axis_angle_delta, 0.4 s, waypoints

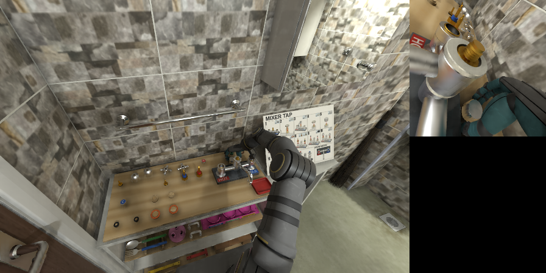R 556 -168 28, 0 0 -100, 64 77 0, 41, tips 12 12 105, 20 66 106, 5 66 106. Camera 23 135 668, 75 -21 -63, -27 -96 0

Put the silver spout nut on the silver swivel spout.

position: 0.0 0.0 0.0; rotation: 0.20 0.14 -0.97 0.1; gripper: 1.4; thumb: 0.0 0.9 0.0; index: 0.0 -1.0 0.0; middle: 0.1 -1.0 0.0
